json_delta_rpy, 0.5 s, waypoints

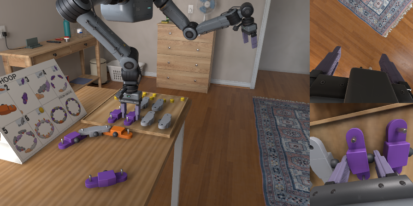R 227 -405 28, 0 0 -100, -99 -13 0, 56. L 639 354 280, 21 28 -94, 57 -81 -11, 94. Base. Camera 762 -1337 561, -37 84 -40, 91 41 2

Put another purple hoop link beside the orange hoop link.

{"right": {"position": {"x": 11.7, "y": -14.4, "z": 47.1}, "rotation": {"roll": 0.0, "pitch": -0.2, "yaw": 1.0}, "grip": 0.49}, "left": {"position": {"x": 0.0, "y": -0.1, "z": 0.1}}, "base": {"forward": -0.2, "left": 0.1, "turn_left": 0.0}}
